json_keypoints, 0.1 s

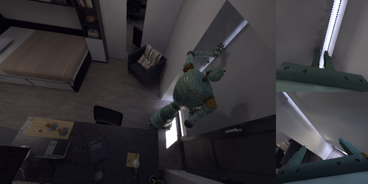R 197 -91 1083, 70 61 -37, 52 -79 -31, 110. L 551 430 1704, 80 57 17, 58 -82 0, 13. Base. Camera -903 -447 2445, 22 47 -85, 96 -25 11
{"right": {"points": [112.8, -164.1, 1126.8, 163.5, -39.7, 1102.8, 231.3, -143.0, 1062.4]}, "left": {"points": [454.3, 362.3, 1683.6, 560.4, 416.9, 1704.5, 541.2, 444.0, 1704.4]}, "base": [0.0, 0.0, 0.000]}

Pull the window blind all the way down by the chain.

{"right": {"points": [113.1, -164.3, 1126.6, 163.8, -39.8, 1102.6, 231.6, -143.1, 1062.2]}, "left": {"points": [453.7, 361.8, 1732.3, 559.9, 416.3, 1753.0, 540.8, 443.4, 1753.0]}, "base": [0.1, 0.2, 0.000]}
